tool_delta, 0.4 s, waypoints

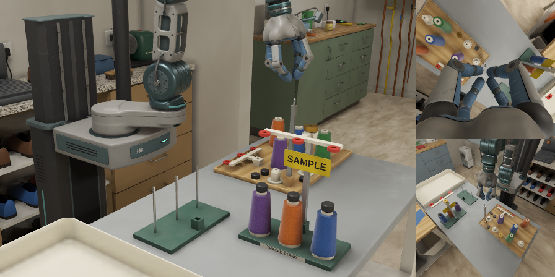R 222 268 1283, 22 97 -9, -61 6 -79, 17, tips 0 -20 153, 16 0 152, 0 16 152, -16 0 152. Base. Camera 1398, 0 33 94, 100 -1 0

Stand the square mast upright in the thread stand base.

R506499523493474499518t500493504i511500505m500511506r489500505 B500500500
